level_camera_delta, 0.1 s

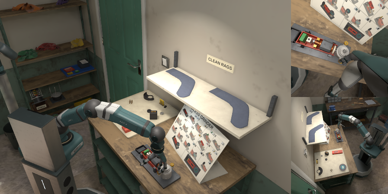R 7 1017 904, -58 81 -13, 79 59 16, 96, tips 15 -12 123, 21 103 125, 4 105 125. Base. Camera 1139, -1 54 84, 100 2 0

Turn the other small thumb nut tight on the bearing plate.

R500505525501559502500t500500500i500504499m501507499 B500500500
